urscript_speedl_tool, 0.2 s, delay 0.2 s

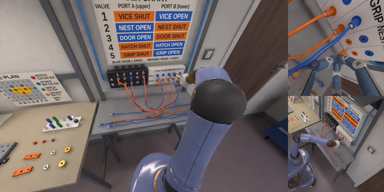R 261 407 615, -11 67 73, 80 -37 47, 1, tips 0 -7 147, 8 5 147, -7 6 148. Base. Head -10 41. Camera 617, 0 66 75, 100 0 0

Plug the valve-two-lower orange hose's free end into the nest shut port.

speedl(in_tool([0.000, 0.000, 0.000, 0.00, 0.00, 0.00]), a=5)
rq_move(255)
set_thumb([0.000, 0.000, 0.000])
set_index([-0.003, -0.005, -0.004])
set_middle([0.000, 0.000, 0.000])
set_base([0.000, 0.000, 0.00])
set_head([0.00, 0.00])
